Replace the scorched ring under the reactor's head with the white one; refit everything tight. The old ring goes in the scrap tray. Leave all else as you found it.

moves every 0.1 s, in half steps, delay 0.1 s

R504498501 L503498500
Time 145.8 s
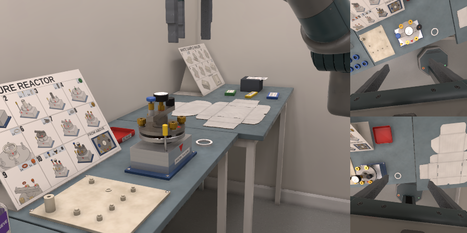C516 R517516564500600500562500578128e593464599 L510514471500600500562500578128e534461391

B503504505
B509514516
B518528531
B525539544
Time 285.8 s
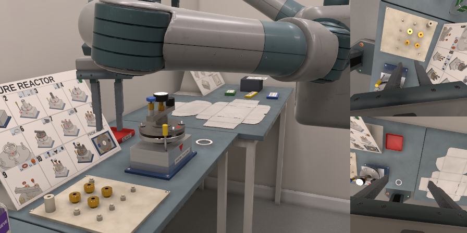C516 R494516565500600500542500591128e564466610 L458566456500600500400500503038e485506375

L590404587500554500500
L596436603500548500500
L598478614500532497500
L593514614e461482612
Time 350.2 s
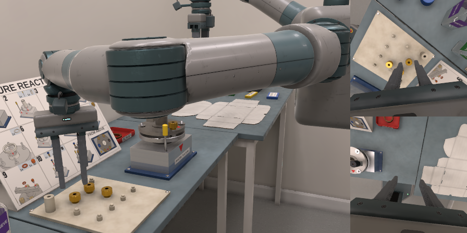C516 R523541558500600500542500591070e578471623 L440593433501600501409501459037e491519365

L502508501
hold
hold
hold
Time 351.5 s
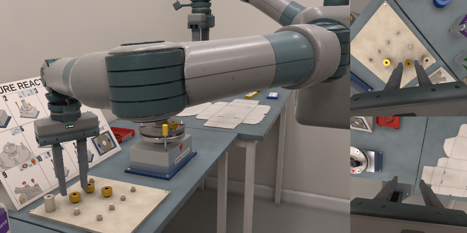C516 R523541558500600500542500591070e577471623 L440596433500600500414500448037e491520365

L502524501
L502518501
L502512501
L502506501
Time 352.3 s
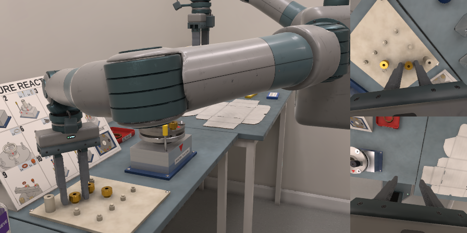C516 R523541558500600500542500591070e577471623 L440602433500600500414500448037e490522366

hold
hold
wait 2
L502468501499494502500
L505436506499484502500
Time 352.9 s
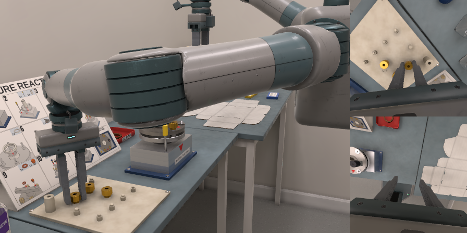C516 R523541558500600500542500591070e578471623 L440602433501600500415501447024e490522366

L517402527500462500500
L534386552500440500500
L551388581500424500500e473460537
L564398600500418500500e466456552
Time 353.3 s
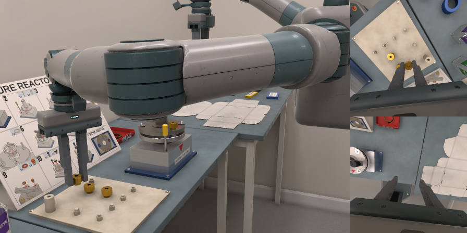C516 R523541558500600500542500591070e578471623 L442589437500600500426500432024e490519366

L570406612500416500500
L573410614501414498500
L573412618501414498500
L571422620501414498500
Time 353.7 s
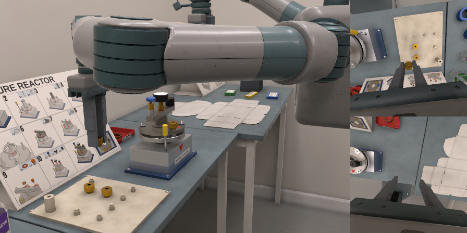C516 R523541558500600500542500591070e577471623 L452572455499600500467500406024e484511376

L565442633498414499500e453452614
L558466642500414500500
L551484652500414500500
L551494652500416500500
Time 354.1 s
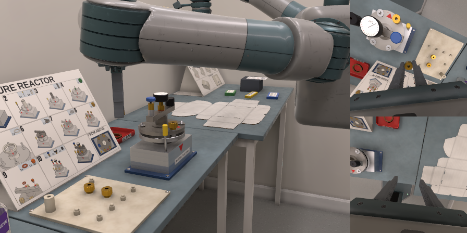C516 R523541558500600500542500591070e577471623 L463562477500600500517500401024e476503394

L563498639501416498500
L575502618503416500500
L576516576502414501500e492484576
L565534537502418501500
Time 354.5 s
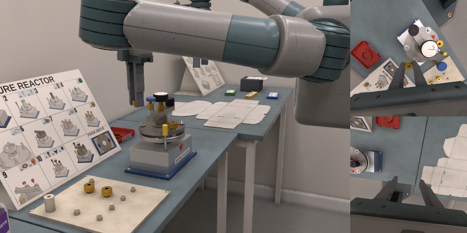C516 R523541558500600500542500591070e577471623 L473561501500600499562499422024e470499417

L542542510502442501500
L520540500501468498500
L507524497
hold
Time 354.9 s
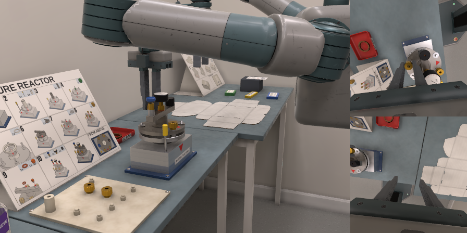C516 R523541558500600500542500591070e578471623 L481568506500600500586500450024e470499422

hold
hold
hold
hold
L501500498
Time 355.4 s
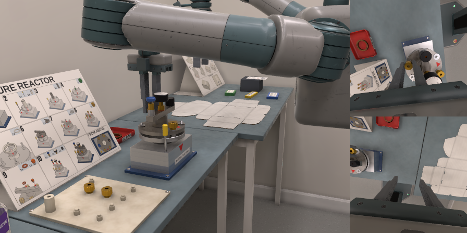C516 R523541558500600500542500591070e578471623 L481569506500600500587500451024e470500422

L501500496
hold
hold
hold
hold
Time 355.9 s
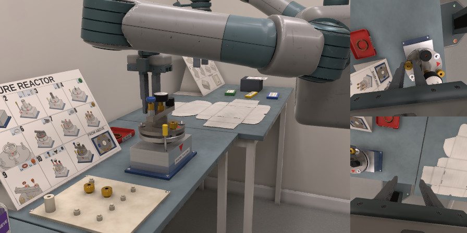C516 R523541558500600500542500591070e578471623 L481569506500600500587500451024e470501421

L501504498
L501510498
L501512498
L501512498
L501510498
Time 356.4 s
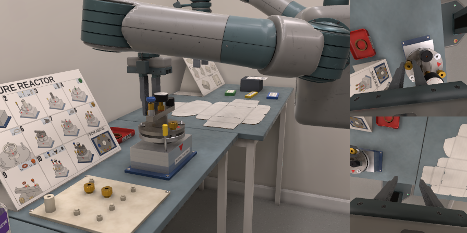C516 R523541558500600500542500591070e578471623 L481571505500600500587500451024e470501421

L503508500500508500500
L502504501500548500500
L500502500500592500500
L500502500500626500500
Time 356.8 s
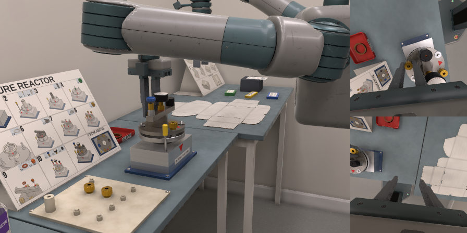C516 R523541558500600500542500591070e578471623 L481572505500600500579500439024e469503421

L502502501500640500500e498514503
L502502501500646500500
L502502501500646500500
L502502501500646500500
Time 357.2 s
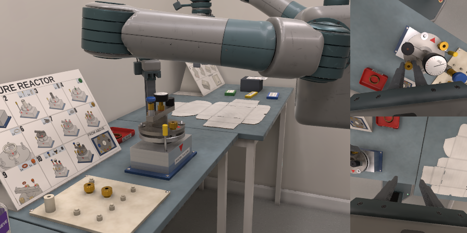C516 R523541558500600500542500591070e577471623 L481572506500600500510500401024e469505422

L502502501500646500500
L503502500500646500500e499512502
L503500500500646500500
L503500500500646500500
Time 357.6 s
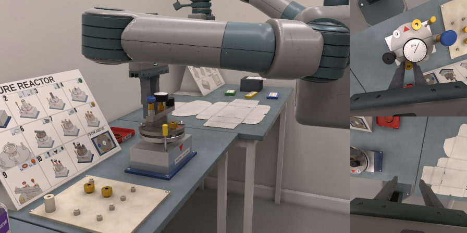C516 R523541558500600500542500591070e577471623 L481572506500600500440500420024e469507422

L503500500500646500500
L503500500500646500500
L503500500500646500500e499510502
L503500500498646499500
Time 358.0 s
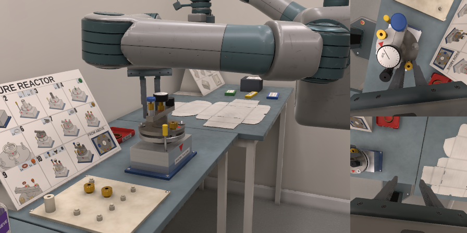C516 R523541558500600500542500591070e578471623 L481572506500600500400500504024e469509422

L503500500498646499500
L503500500500644497500
L503500500500644497500
L504500498498644496500e499510509
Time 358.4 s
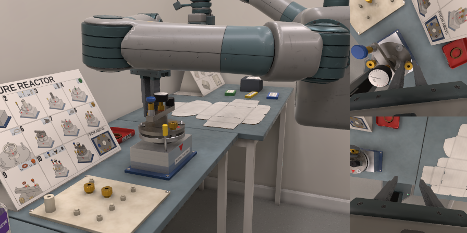C516 R523541558500600500542500591070e578471623 L481572506500600500438500578024e468511422

L502500497498646496500
L502500497498646496500
L501500498498646496500
L501500498498644496500
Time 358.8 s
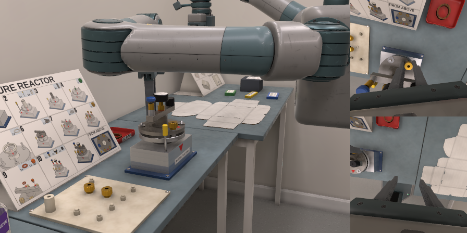C516 R523541558500600500542500591070e577471623 L481573506501600499508501600024e468513423

L501500498498644496500e499508512
L501500498501644496500
L501498498501638496500
L501498498501598496500
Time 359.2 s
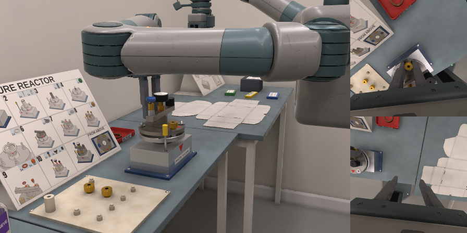C516 R523541558500600500542500591070e577471623 L481573505502600497586500551024e468514424

L501498498501552498500
hold
hold
hold
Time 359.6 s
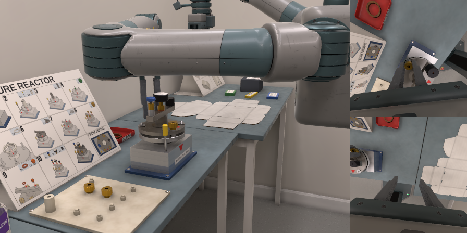C516 R523541558500600500542500591070e577471623 L481573505501600497598499520024e468515424

hold
L502498501500452500510e503444495
L502498501499404502505e505428496
L502496501498368503500
L503498500498360503500e504464498
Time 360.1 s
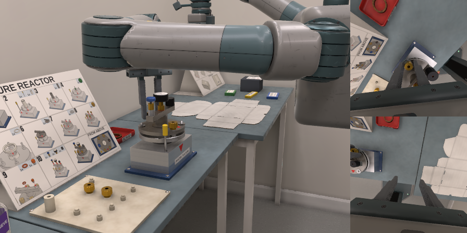C516 R523541558500600500542500591070e577471623 L481573506502600497591500542029e468509424

L503498500499358504500
L501498498499356504500
L503498500499358504500
L501498498498362503500
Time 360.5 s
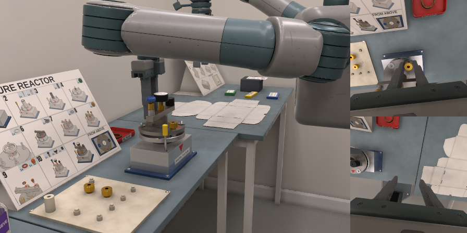C516 R523541558500600500542500591070e577471623 L481573506502600497530502595029e469503423

L501498498498364503500
L503498500498362503500
L503498500498358503500
L503498500497356505500
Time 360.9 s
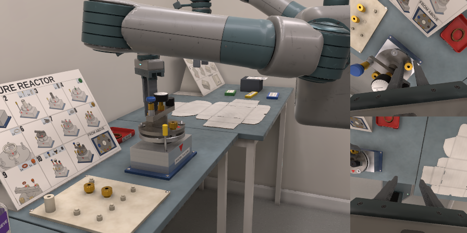C516 R523541558500600500542500591070e578471623 L481573506502600497451504587029e469502423

L501498498497356505500
L501498498497356505500e502486504
L501498498498356506500
L503498500498356506500e503480502
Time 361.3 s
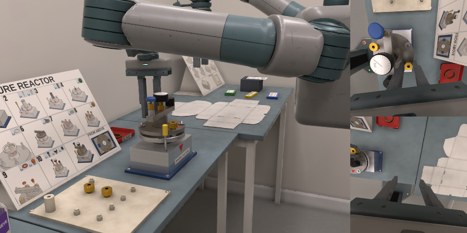C516 R523541558500600500542500591070e578471623 L481573506502600497402503520029e470500424

L503498500499356504500
L503498500498354503500
L501498498498354503500e505478503
L501498498497356505500
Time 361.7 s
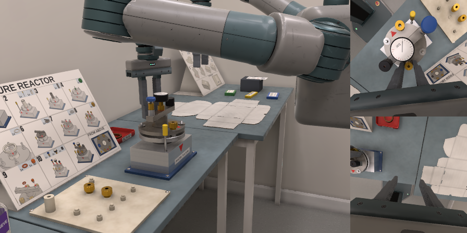C516 R523541558500600500542500591070e577471623 L481573506502600497421500439029e470497423

L501498498497356505500
L503498500497356505500
L503498500497356505500e505476506
L503498500497356505500
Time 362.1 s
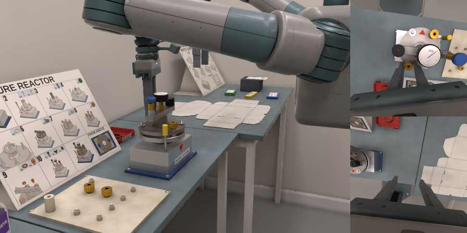C516 R523541558500600500542500591070e578471623 L481573506502600497494497400029e471493424

L500498500498356506500
L501498498499414502500
L501498498500506500500
L501498498502586497471e496516499
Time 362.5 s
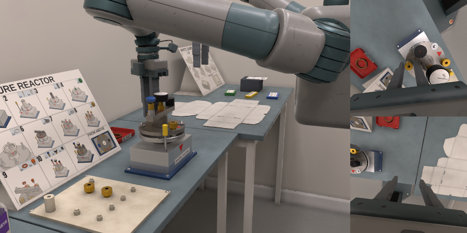C516 R523541558500600500542500591070e578471623 L481573506502600497566496425029e472489425

L503500500502628497500
L503500500503642495500
L503500500502644497500
L503500500503646495500e494524498
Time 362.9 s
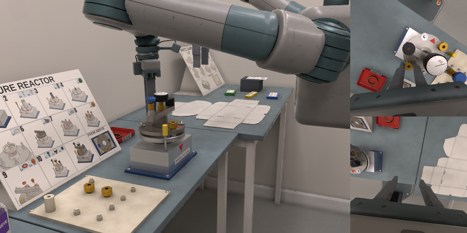C516 R523541558500600500542500591070e578471623 L481572506502600497512497401025e471492424

L503500500503646495500
L503500500503646495500
L503498500503644495500
L503498500503644495500
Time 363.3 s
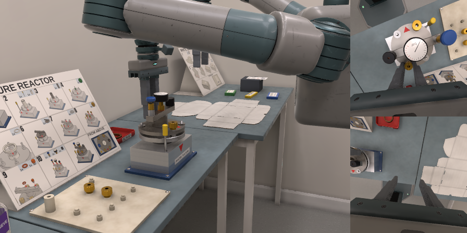C516 R523541558500600500542500591070e577471623 L481573506502600497432499426024e471495424

L503498500503644495500e496524499
L503500500503644495500
L503500500502644494500
L503500500502644494500e497518500
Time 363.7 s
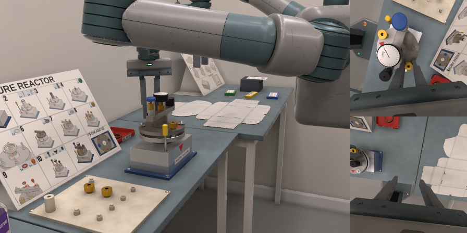C516 R523541558500600500542500591070e578471623 L481573506501600497400501502024e470499423

L503500500500646493500
L503500500500646493500
L503500500500644493500
L503500500500644493500e497520505
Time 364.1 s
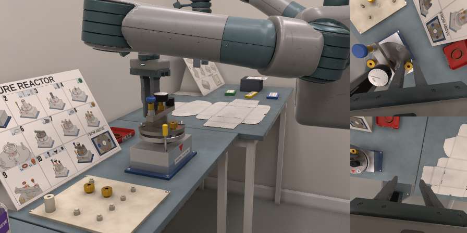C516 R523541558500600500542500591070e578471623 L481573506501600498436502577024e469502423

L501500498499644494500
L501500498501644496500
L501500498501644496500
L503500500502646497500e498518503
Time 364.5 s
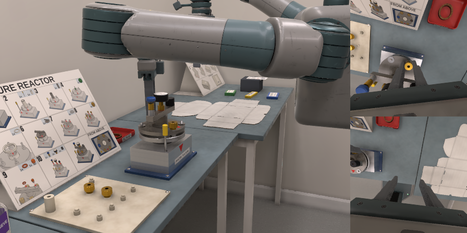C516 R523541558500600500542500591070e578471623 L481573506502600497516502599024e469505423

L503500500502646497500
L503500500503646495500
L503500500503624495500e499514502
L503498500502578497500
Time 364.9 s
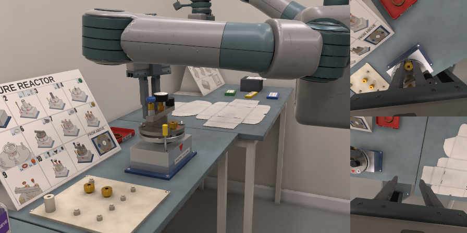C516 R523541558500600500542500591070e578471623 L481573506501600497585500552024e469508424

hold
hold
hold
hold
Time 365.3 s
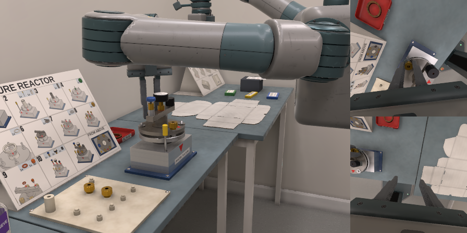C516 R523541558500600500542500591070e578471623 L481573506501600497598499521024e469509424

L503498500500454500510
L503498500499406502505
L501498498499370502500e502490501
L501498498498358503500
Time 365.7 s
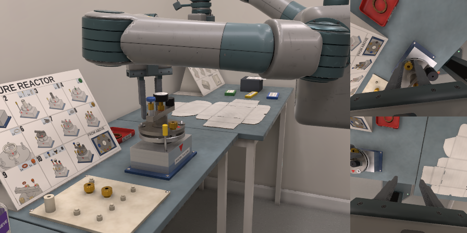C516 R523541558500600500542500591070e578471623 L481573506501600497591500541029e469508424

L501498498498356503500
L503498500498356503500e502486501
L503498500498356503500
L501498498497356505500
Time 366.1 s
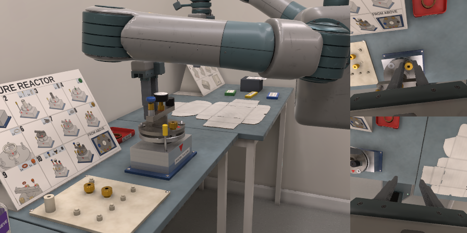C516 R523541558500600500542500591070e578471623 L481573506502600497530502595029e469506423

L501498498497354505500e502484501
L502498501498354506500
L503498500499356504500
L503500500498356503500e503482500
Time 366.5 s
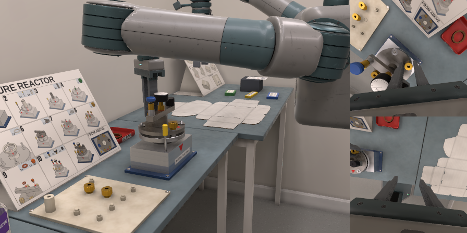C516 R523541558500600500542500591070e578471623 L481573506502600497447504585029e469503423

L501498498498356503500
L501498498497356505500
L503498500497356505500
L503498500497356505500
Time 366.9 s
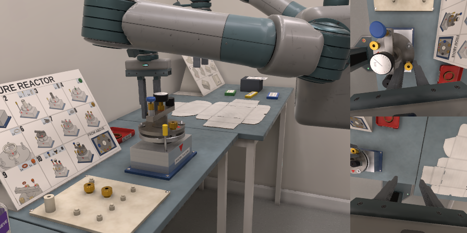C516 R523541558500600500542500591070e578471623 L481573505502600497401503516029e470500423

L503498500498354506500e503480502
L501498498498354506500
L501498498498356506500
L503498500498356503500e504482505
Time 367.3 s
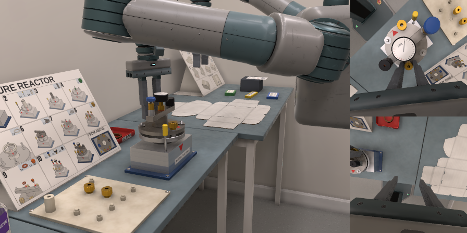C516 R523541558500600500542500591070e578471623 L481573506502600497423499436029e470496424

L503498500498356503500
L502498501498356503500
L501498498497356505500e507472505
L501498498497356505500
